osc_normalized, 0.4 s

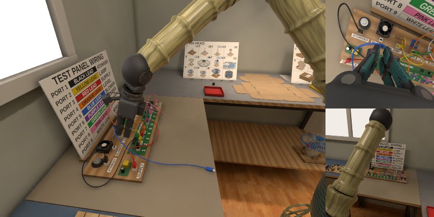R 813 -119 101, 30 -2 -95, 11 -99 6, 11. Camera 600 305 462, 15 -85 -51, -98 -17 0

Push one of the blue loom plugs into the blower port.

[0.115, 0.011, -0.243, 0.082, -0.072, -0.075, 1.00]
